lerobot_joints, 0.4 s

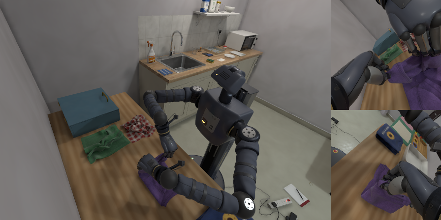R joints 88 20 -75 99 102 -76 -22, 432 50 962, 2 -12 -99, -20 97 -13, 0, tips 15 38 124, 21 54 126, 1 52 125, -13 47 122, -27 49 109. L joints 73 42 -65 89 115 -55 -44, 575 71 962, 8 -38 -92, -19 90 -39, 1, tips 15 -37 125, 22 -54 127, 1 -52 126, -13 -47 122, -27 -49 110. Torso joints 599. Base. Camera 759 485 1690, -42 -66 -62, -88 47 9
{"right_j1.pos": 88.0, "right_j2.pos": 19.6, "right_j3.pos": -75.5, "right_j4.pos": 99.1, "right_j5.pos": 101.6, "right_j6.pos": -76.4, "right_j7.pos": -22.3, "right_grip.pos": 0, "right_thumb_x.pos": 14.8, "right_thumb_y.pos": 37.9, "right_thumb_z.pos": 124.5, "right_index_x.pos": 21.2, "right_index_y.pos": 53.6, "right_index_z.pos": 126.5, "right_middle_x.pos": 1.1, "right_middle_y.pos": 51.8, "right_middle_z.pos": 125.2, "right_ring_x.pos": -12.8, "right_ring_y.pos": 47.4, "right_ring_z.pos": 121.7, "right_little_x.pos": -27.1, "right_little_y.pos": 48.8, "right_little_z.pos": 109.5, "left_j1.pos": 73.5, "left_j2.pos": 42.3, "left_j3.pos": -65.2, "left_j4.pos": 89.3, "left_j5.pos": 115.1, "left_j6.pos": -54.6, "left_j7.pos": -43.7, "left_grip.pos": 1, "left_thumb_x.pos": 14.7, "left_thumb_y.pos": -37.3, "left_thumb_z.pos": 124.6, "left_index_x.pos": 21.7, "left_index_y.pos": -53.9, "left_index_z.pos": 126.7, "left_middle_x.pos": 1.1, "left_middle_y.pos": -51.7, "left_middle_z.pos": 126.0, "left_ring_x.pos": -12.7, "left_ring_y.pos": -47.0, "left_ring_z.pos": 121.8, "left_little_x.pos": -27.2, "left_little_y.pos": -48.5, "left_little_z.pos": 109.7, "t1.pos": 599.3, "forward.pos": 0.0, "left.pos": 0.0, "turn_left.pos": 0.0}

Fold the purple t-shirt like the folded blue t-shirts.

{"right_j1.pos": 88.0, "right_j2.pos": 17.3, "right_j3.pos": -76.6, "right_j4.pos": 98.1, "right_j5.pos": 100.4, "right_j6.pos": -75.6, "right_j7.pos": -21.3, "right_grip.pos": 0, "right_thumb_x.pos": 22.0, "right_thumb_y.pos": 80.9, "right_thumb_z.pos": 98.4, "right_index_x.pos": 18.8, "right_index_y.pos": 26.9, "right_index_z.pos": 113.2, "right_middle_x.pos": 4.7, "right_middle_y.pos": 39.3, "right_middle_z.pos": 118.4, "right_ring_x.pos": -12.7, "right_ring_y.pos": 46.9, "right_ring_z.pos": 121.4, "right_little_x.pos": -27.0, "right_little_y.pos": 48.8, "right_little_z.pos": 109.5, "left_j1.pos": 70.9, "left_j2.pos": 44.2, "left_j3.pos": -63.6, "left_j4.pos": 89.6, "left_j5.pos": 117.4, "left_j6.pos": -54.3, "left_j7.pos": -47.0, "left_grip.pos": 0, "left_thumb_x.pos": 21.4, "left_thumb_y.pos": -81.3, "left_thumb_z.pos": 97.9, "left_index_x.pos": 18.5, "left_index_y.pos": -26.2, "left_index_z.pos": 112.8, "left_middle_x.pos": 4.7, "left_middle_y.pos": -38.7, "left_middle_z.pos": 118.6, "left_ring_x.pos": -12.7, "left_ring_y.pos": -47.5, "left_ring_z.pos": 121.8, "left_little_x.pos": -27.1, "left_little_y.pos": -48.5, "left_little_z.pos": 109.7, "t1.pos": 601.3, "forward.pos": 0.1, "left.pos": 0.0, "turn_left.pos": 0.0}
